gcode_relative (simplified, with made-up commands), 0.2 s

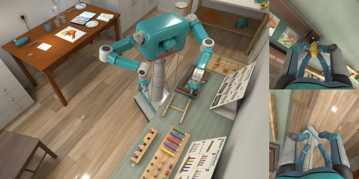R 362 -393 161, 0 -1 -100, -99 -12 0, 36, tips 0 -24 123, 25 0 123, 0 25 123, -25 0 123. L 525 -18 71, 0 0 -100, 88 47 0, 26, tips 0 19 122, 21 0 122, 0 -20 122, -20 0 122. Base. Camera 1161 -838 1246, -58 27 -77, 46 88 -4

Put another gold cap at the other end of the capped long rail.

T1 G91 G1 X0.0 Y0.0 Z0.0 A0.0 B0.0 C0.0 S36.0
T2 G91 G1 X1.3 Y7.5 Z0.4 A0.0 B0.0 C0.0 S11.3
